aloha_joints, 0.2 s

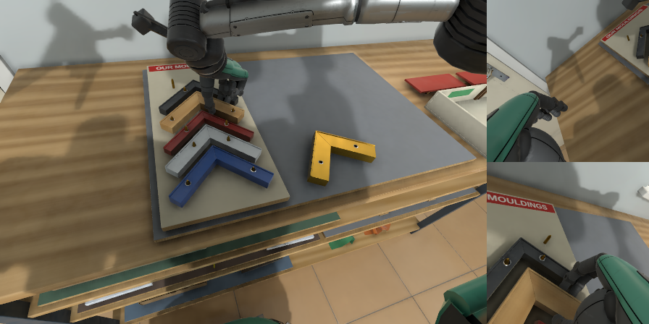R joints 124 27 -113 95 71 -87 114, 604 -114 850, 1 3 -100, 71 -70 -1, 31, tips 16 24 123, 24 70 125, 5 70 125, -10 42 56, -22 41 51. L joints 77 66 -23 136 78 -108 54, 425 233 1020, 0 0 -100, -100 0 0, 96, tips 15 12 123, 21 -106 124, 4 -106 125, -12 -107 122, -28 -104 102. Torso joints 143. Base. Head -17 37. Camera 193 -25 1172, 58 -23 -78, -28 -96 8
[1.350, 1.151, -0.399, 2.366, 1.353, -1.891, 0.935, 1.00, 0.015, 0.012, 0.123, 0.021, -0.106, 0.124, 0.004, -0.106, 0.125, -0.012, -0.107, 0.122, -0.028, -0.104, 0.102, 2.156, 0.468, -1.967, 1.662, 1.233, -1.515, 1.986, 0.33, 0.016, 0.024, 0.123, 0.024, 0.070, 0.125, 0.005, 0.070, 0.125, -0.010, 0.042, 0.056, -0.022, 0.041, 0.051, 0.143, 0.000, 0.000, 0.000, -0.299, 0.650]

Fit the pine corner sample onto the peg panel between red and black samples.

[1.354, 1.150, -0.398, 2.366, 1.356, -1.894, 0.936, 1.00, 0.015, 0.012, 0.123, 0.021, -0.106, 0.124, 0.004, -0.106, 0.125, -0.012, -0.107, 0.122, -0.028, -0.104, 0.102, 2.180, 0.475, -1.961, 1.667, 1.253, -1.526, 1.972, 0.35, 0.016, 0.022, 0.123, 0.024, 0.071, 0.125, 0.005, 0.074, 0.125, -0.010, 0.042, 0.056, -0.022, 0.041, 0.051, 0.143, 0.000, 0.000, 0.000, -0.298, 0.650]
